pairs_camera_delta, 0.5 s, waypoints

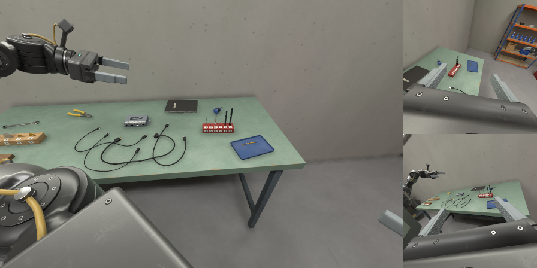R 323 108 256, -54 -48 69, 84 -28 47, 110. L -235 -187 485, 92 5 40, 27 65 -71, 101. Camera 551, 0 -77 -64

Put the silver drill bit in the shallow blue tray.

R: position x=+0 y=+0 z=+0 | L: position x=+72 y=+14 z=+63 rotation rx=-2.9 ry=-10.6 rz=-1.6 grip=-20
